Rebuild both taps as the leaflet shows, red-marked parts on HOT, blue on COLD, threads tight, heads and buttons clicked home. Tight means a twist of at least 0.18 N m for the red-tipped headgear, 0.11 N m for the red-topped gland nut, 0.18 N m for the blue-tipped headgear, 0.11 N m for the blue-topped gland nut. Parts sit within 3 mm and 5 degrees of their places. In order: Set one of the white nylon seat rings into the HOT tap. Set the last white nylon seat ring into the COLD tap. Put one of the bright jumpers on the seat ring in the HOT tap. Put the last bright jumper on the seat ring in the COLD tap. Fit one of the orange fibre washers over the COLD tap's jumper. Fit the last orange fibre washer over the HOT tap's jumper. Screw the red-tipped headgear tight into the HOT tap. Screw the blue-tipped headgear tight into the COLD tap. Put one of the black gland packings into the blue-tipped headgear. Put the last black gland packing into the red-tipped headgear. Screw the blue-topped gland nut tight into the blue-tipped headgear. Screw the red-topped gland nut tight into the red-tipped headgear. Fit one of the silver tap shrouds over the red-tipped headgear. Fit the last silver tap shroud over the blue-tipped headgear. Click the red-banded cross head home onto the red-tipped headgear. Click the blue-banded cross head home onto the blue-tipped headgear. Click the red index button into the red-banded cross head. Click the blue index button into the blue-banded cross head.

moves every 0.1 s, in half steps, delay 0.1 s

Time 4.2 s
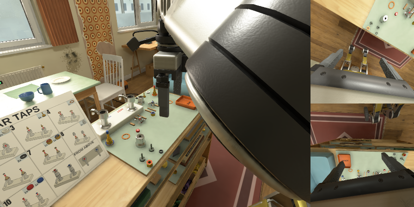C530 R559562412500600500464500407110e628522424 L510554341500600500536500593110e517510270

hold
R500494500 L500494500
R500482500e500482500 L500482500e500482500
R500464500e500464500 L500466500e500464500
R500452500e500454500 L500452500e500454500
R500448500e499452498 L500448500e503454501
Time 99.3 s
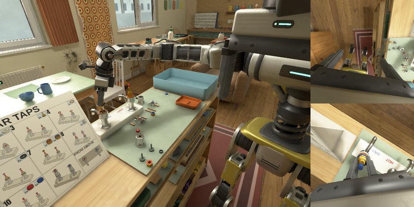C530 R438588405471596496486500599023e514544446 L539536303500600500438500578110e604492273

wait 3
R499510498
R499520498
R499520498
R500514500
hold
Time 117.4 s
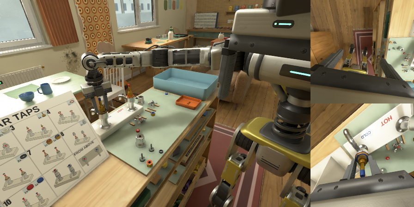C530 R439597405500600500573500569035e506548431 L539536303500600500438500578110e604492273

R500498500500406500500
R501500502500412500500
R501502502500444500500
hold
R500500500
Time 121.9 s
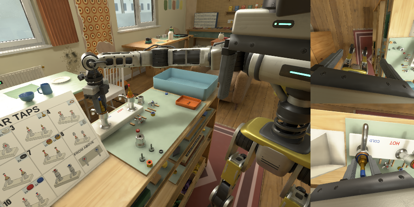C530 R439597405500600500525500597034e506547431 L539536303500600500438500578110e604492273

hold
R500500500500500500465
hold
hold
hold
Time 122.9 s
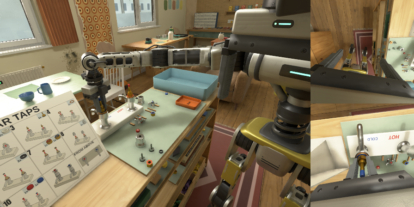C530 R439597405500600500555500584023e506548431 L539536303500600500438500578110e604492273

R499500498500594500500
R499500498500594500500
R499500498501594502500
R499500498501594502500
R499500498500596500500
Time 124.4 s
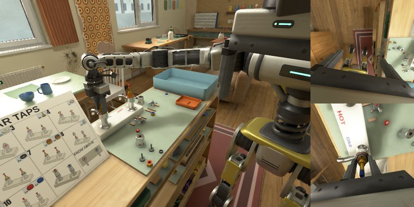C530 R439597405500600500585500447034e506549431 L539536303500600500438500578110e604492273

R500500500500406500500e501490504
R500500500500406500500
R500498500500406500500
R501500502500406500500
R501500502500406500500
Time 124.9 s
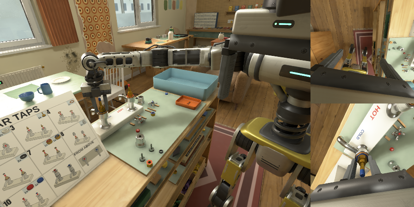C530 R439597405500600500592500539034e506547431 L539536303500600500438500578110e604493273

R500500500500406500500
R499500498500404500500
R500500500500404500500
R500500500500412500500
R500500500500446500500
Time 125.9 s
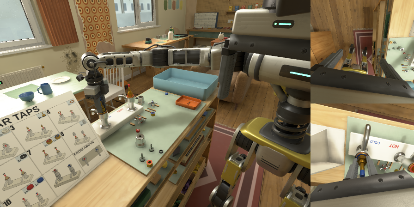C530 R439597405500600500522500598023e506547431 L539536303500600500438500578110e604493273

hold
R499500498500506500500
R499500498500538500500
R499500498498574501500
R499500498498592501500
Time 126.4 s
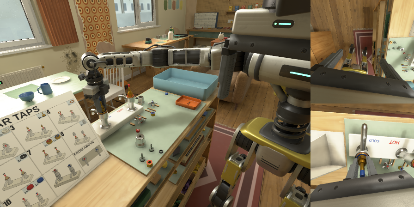C530 R439597405500600500548500588024e506547431 L539536303500600500438500578110e604493273

R499500498500594500500
R499500498500594500500
R499500498500594500500
R499500498500594500500
R499500498500594500500
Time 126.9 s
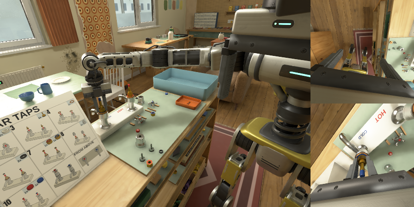C530 R439597405500600500596500529023e506548431 L539536303500600500438500578110e604493273

R499500498500594500500
R499500498500594500500
R499500498500596500500
R499500498500588500500
R499500498500556500500
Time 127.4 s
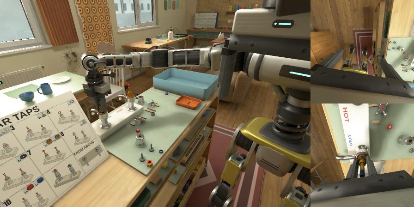C530 R439597405500600500584500445023e506549431 L539536303500600500438500578110e604493273

hold
hold
hold
R499500498500500500511
hold
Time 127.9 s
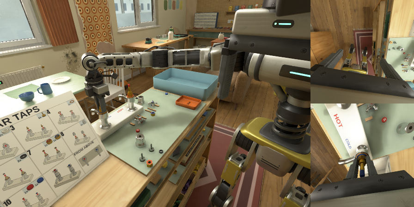C530 R439597405500600500573500432034e506549431 L539536303500600500438500578110e604493273

hold
R501500502
R501500502500478500500
R501500502500442500500
R500500500500416500500
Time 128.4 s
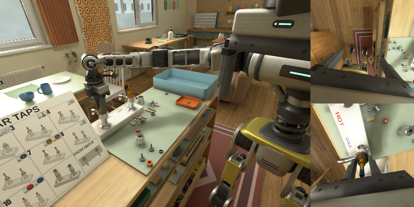C530 R439597405500600500585500448034e506549431 L539536303500600500438500578110e604493273

R500500500500406500500
R500500500500406500500
R500500500500406500500
R500500500500406500500
R500500500500406500500
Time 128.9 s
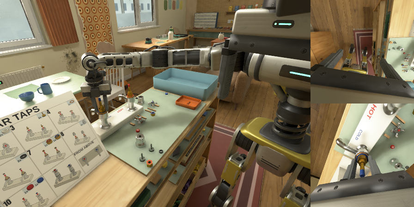C530 R439597405500600500595500531034e506548431 L539536303500600500438500578110e604493273

R500500500500406500500
R500500500500406500500
R500500500500406500500
R500500500500406500500
R500500500500426500500
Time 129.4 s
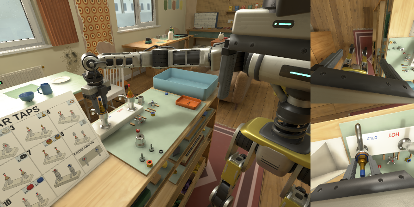C530 R439597405500600500545500589034e506548431 L539536303500600500438500578110e604493273

R500500500500462500500
hold
hold
R498500501500502500465
hold
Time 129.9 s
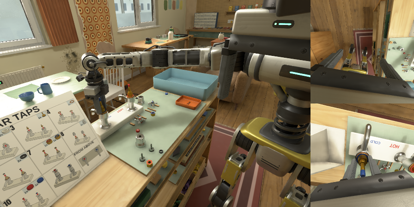C530 R439597405500600500521500598032e506548431 L539536303500600500438500578110e604493273

R499500498
hold
R499500498498520501500e501492504
R499500498498558501500
R499500498498584501500
R499500498498592501500
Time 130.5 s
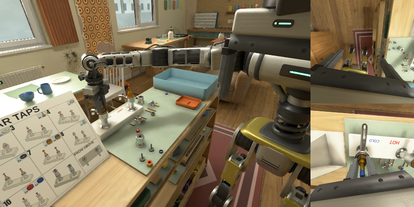C530 R439597405500600500548499588023e506547431 L539536303500600500438500578110e604492273

R499500498500594500500
R499500498501596502500
R499500498501596502500
R499500498500594500500
R499500498500594500500
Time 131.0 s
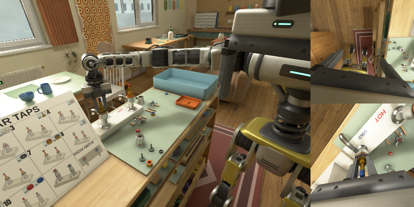C530 R439597405500600500598500520023e506548431 L539536303500600500438500578110e604492273

R499500498501594502500
R499500498501594502500
R499500498500594500500
R499500498500574500511
R499500498500536500500
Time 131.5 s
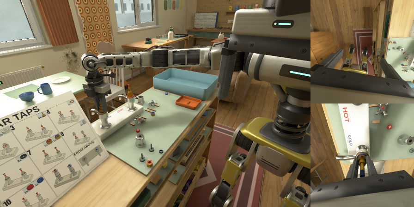C530 R439597405500600500584500445023e506548431 L539536303500600500438500578110e604492273

R500500500
hold
R501500502500480500500
R500500500500442500500
R500500500500414500500
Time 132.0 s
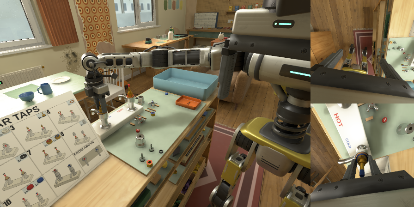C530 R439597405500600500577500436034e506548431 L539536303500600500438500578110e604492273

R500500500500406500500
R500500500500406500500
R500500500500406500500
R500500500500406500500
R500500500500406500500
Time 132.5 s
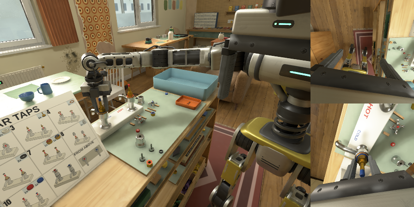C530 R439597405500600500599500514034e506548431 L539536303500600500438500578110e604492273

R500500500500406500500
R500500500500406500500
R500500500500406500500
R500500500500406500500
R500500500500426500500
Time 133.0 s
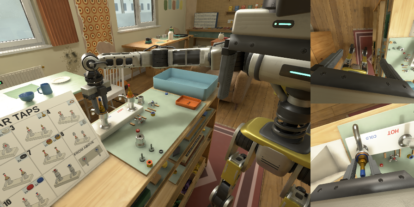C530 R439597405500600500553500585034e506548431 L539536303500600500438500578110e604492273

R500500500500464500500
hold
hold
R501500502500500500466
hold
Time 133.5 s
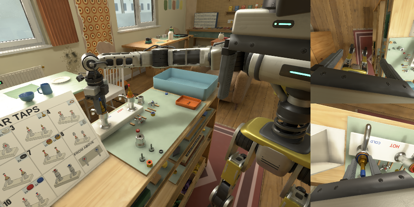C530 R439597405500600500522500598034e506548431 L539536303500600500438500578110e604492273

R500500500
hold
R499500498500522500500
R499500498500562500500
R499500498500590500500
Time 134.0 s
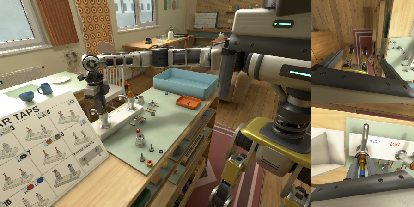C530 R439597405500600500541500591023e506548431 L539536303500600500438500578110e604492273

R499500498500600500500
R500500500500602500500
R500500500500602500500
R500500500500600500500e501494502
R499500498500600500500
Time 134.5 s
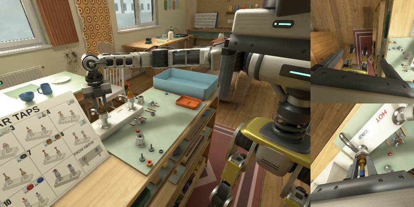C530 R439598405500600500598500522023e506548431 L539536303500600500438500578110e604492273

R500500500501594502500
R500500500501578502500
R500500500500560500500
R500500500500544500500
R500500500500530500500
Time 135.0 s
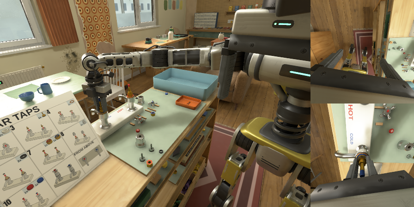C530 R439598405500600500591500458023e506548431 L539536303500600500438500578110e604492273

R500500500500520500500
R500500500500516500500
hold
hold
R500500500500506500511
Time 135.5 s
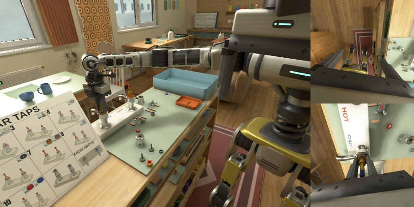C530 R439598405500600500587500451024e506548431 L539536303500600500438500578110e604492273

hold
hold
hold
hold
hold
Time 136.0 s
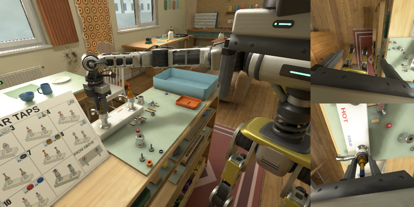C530 R439598405500600500586500449035e506548431 L539536303500600500438500578110e604492273

R500478500
R500452500
R501424497
R507412495500494500491
R530424482500478500500
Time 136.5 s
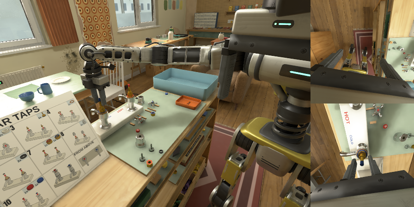C530 R439583405500600500587500450029e505544430 L539536303500600500438500578110e604492273

R556454468500460500500
R572498459500448500500
R580536457500444500500
R582556456499444498500
R581560454499444498500
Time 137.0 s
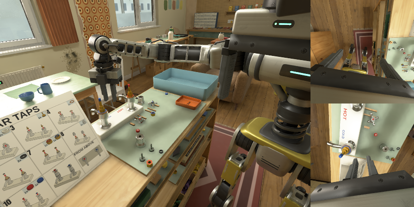C530 R455582396499600500599501488026e509544439 L539536303500600500438500578110e604492273

R581562454499444498500
R581562454499444498500
R580560457499444498500
R579560455500444500500
R579558455500444500500
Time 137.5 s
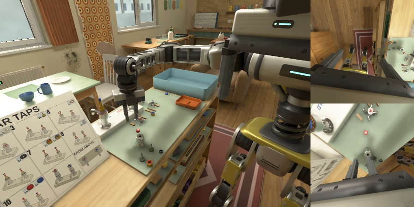C530 R479600383499600500590500544026e514547446 L539536303500600500438500578110e604492273

R579558455499444498500
R578560457499446498500
R574562459500448500500
R565560462500454500500e488518479
R551556472499464498500
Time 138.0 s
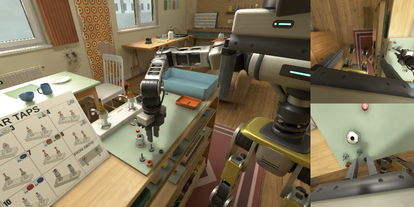C530 R499616372500600500559500581026e512552442 L539536303500600500438500578110e604492273

R528544483499480498500
R512532493500492500500
R502518499
R500508500
hold
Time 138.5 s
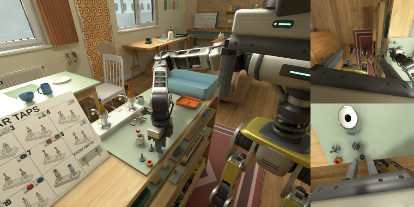C530 R503624370500600500551500586026e511555440 L539536303500600500438500578110e604492273

R500502500
hold
hold
R501510502
R501522502
